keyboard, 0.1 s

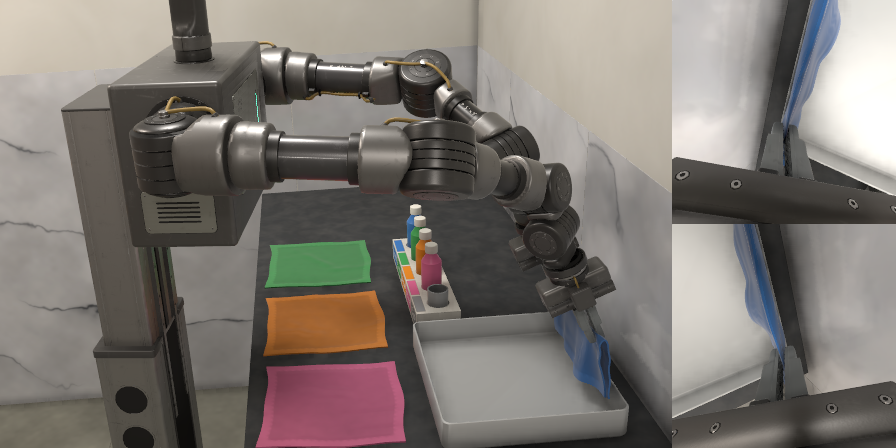R 394 699 1175, 39 92 2, 92 -39 6, 5. L 384 699 1350, 39 92 3, -92 39 -5, 5. Base. Camera 855, -2 38 93, 100 5 0

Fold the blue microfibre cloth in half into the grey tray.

R> f7 L> f7 l1 z2
